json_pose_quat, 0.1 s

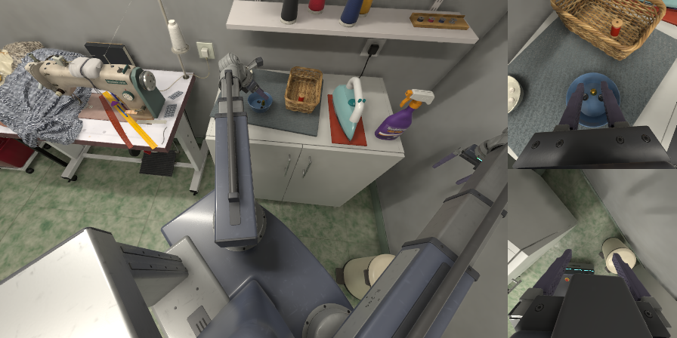R 793 -169 30, 0 0 -100, 0 -100 0, 80. L 492 569 79, 60 -12 -79, -19 -98 0, 32. Camera 2 50 710, 30 36 -88, 77 -64 0
{"right": {"position": [0.793, -0.169, 0.030], "rotation": [0.000, 1.000, 0.000, -0.001], "gripper": 0.080}, "left": {"position": [0.492, 0.569, 0.079], "rotation": [0.032, 0.942, -0.092, 0.322], "gripper": 0.032}}

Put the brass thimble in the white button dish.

{"left": {"position": [0.489, 0.572, 0.075], "rotation": [0.030, 0.946, -0.090, 0.308]}}
